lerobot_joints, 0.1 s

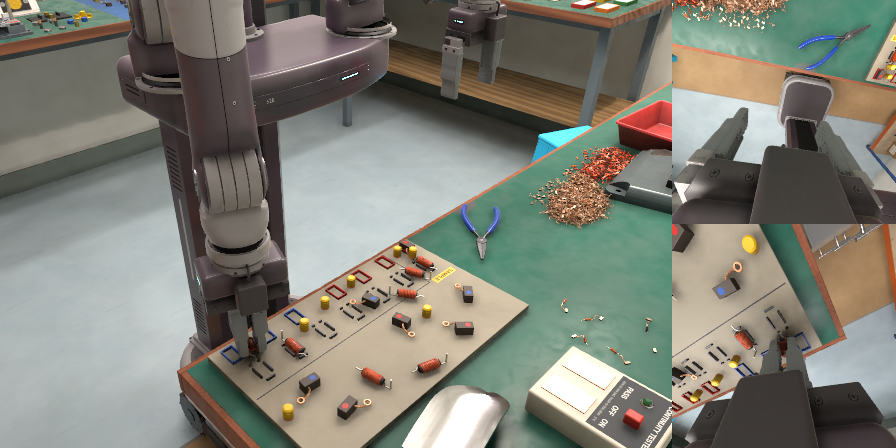R joints 23 36 33 101 2 9 -3, 371 -317 27, 1 0 -100, -35 -94 0, 11. L joints 7 3 15 139 0 24 -7, 288 215 202, -1 0 -100, 0 -100 0, 94. Torso joints 686. Base. Camera 819 -596 526, -61 58 -54, 69 72 -1
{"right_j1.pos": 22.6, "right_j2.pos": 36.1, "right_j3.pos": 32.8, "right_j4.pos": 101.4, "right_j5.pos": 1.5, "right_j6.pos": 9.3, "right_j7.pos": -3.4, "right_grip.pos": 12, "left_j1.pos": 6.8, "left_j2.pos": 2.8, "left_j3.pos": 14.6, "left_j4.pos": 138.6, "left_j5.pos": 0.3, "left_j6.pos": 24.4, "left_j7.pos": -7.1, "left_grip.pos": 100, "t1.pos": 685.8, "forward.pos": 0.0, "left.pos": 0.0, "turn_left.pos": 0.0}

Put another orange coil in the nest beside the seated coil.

{"right_j1.pos": 22.6, "right_j2.pos": 35.4, "right_j3.pos": 32.5, "right_j4.pos": 101.8, "right_j5.pos": 1.4, "right_j6.pos": 9.9, "right_j7.pos": -3.3, "right_grip.pos": 8, "left_j1.pos": 6.8, "left_j2.pos": 2.8, "left_j3.pos": 14.6, "left_j4.pos": 138.6, "left_j5.pos": 0.3, "left_j6.pos": 24.4, "left_j7.pos": -7.1, "left_grip.pos": 100, "t1.pos": 685.9, "forward.pos": -0.2, "left.pos": -0.2, "turn_left.pos": 0.0}
